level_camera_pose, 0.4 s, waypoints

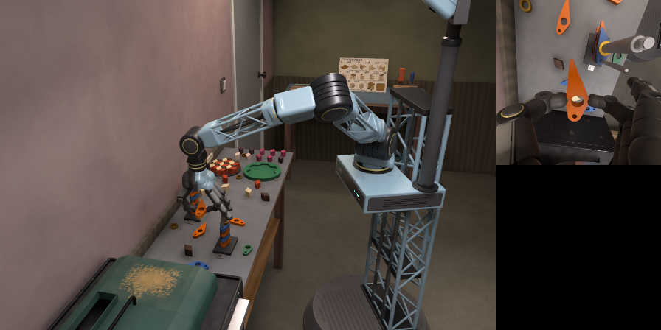R -184 800 1303, 2 100 4, 100 -1 -8, 31, tips 0 -30 157, 30 95 176, 0 25 160, -30 103 174. Base. Camera 1017, -1 43 90, 100 2 0
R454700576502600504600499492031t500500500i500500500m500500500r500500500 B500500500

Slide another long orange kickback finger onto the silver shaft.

R468685593501600502599499489016t500517493m500472485r500505496
